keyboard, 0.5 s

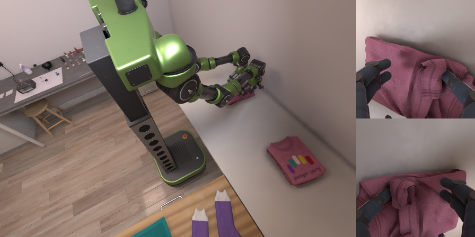R 354 964 793, -37 91 -17, -82 -41 -40, 79, tips 0 -49 145, 12 48 147, -12 47 147. L 296 964 916, -37 91 -18, 82 41 40, 81, tips 0 51 145, 12 -48 147, -12 -48 147. Base. Camera 1009, -12 83 54, 99 15 0

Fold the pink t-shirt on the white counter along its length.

R> d5 r4 w3 i4 l9 L> d5 r4 w2 i4 l8 x2 thumb 0 -2 0
